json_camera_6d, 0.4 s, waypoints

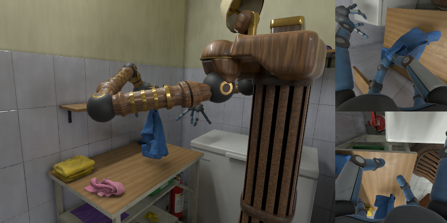R 215 97 1636, -15 98 15, 17 17 -97, 50, tips 0 -35 179, 146 0 158, 0 35 179, -145 0 158. L -98 -38 1249, 39 67 64, 37 52 -77, 0, tips 0 8 181, 116 0 177, 5 -11 183, -116 0 177. Base. Camera 592, 3 -98 -17
{"right": {"position": [0.215, 0.097, 1.636], "rotation": [0.975, 0.116, 0.192, 0.170, 0.173, -0.970], "gripper": 0.050, "thumb": [0.000, -0.035, 0.179], "index": [0.146, 0.000, 0.158], "middle": [0.000, 0.035, 0.179], "ring": [-0.145, 0.000, 0.158]}, "left": {"position": [-0.098, -0.038, 1.249], "rotation": [0.847, -0.530, 0.042, 0.366, 0.524, -0.769], "gripper": 0.000, "thumb": [0.000, 0.008, 0.181], "index": [0.116, 0.000, 0.177], "middle": [0.005, -0.011, 0.183], "ring": [-0.116, 0.000, 0.177]}, "base": [0.000, 0.000, 0.000]}

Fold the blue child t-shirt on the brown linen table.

{"right": {"position": [0.215, 0.096, 1.637], "rotation": [0.974, 0.118, 0.192, 0.170, 0.174, -0.970], "gripper": 0.049, "thumb": [0.000, -0.035, 0.179], "index": [0.146, 0.000, 0.158], "middle": [0.000, 0.035, 0.179], "ring": [-0.146, 0.000, 0.158]}, "left": {"position": [-0.100, -0.037, 1.245], "rotation": [0.711, -0.689, 0.143, 0.553, 0.422, -0.719], "gripper": 0.000, "thumb": [0.000, -0.005, 0.174], "index": [0.116, 0.000, 0.177], "middle": [0.000, 0.009, 0.172], "ring": [-0.116, 0.000, 0.177]}, "base": [0.000, 0.000, 0.000]}
